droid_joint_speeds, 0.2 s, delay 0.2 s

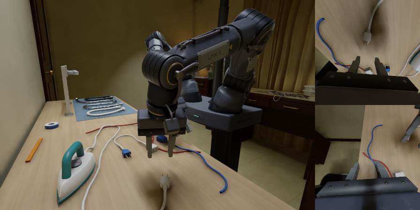R joints -28 67 18 77 3 31 -65, 430 269 59, -9 62 -78, 99 14 -1, 50. L joints 27 52 19 56 -23 78 59, 571 358 60, -11 -23 -97, 92 -40 0, 44. Torso joints 457. Camera 765 700 282, -47 -85 -23, -88 48 0

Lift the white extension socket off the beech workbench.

[-0.10, 0.15, 0.01, -0.23, -0.01, 0.08, 0.02, 0.55, 0.02, 0.22, -0.03, -0.51, -0.01, 0.25, -0.27, 0.60, 0.000]
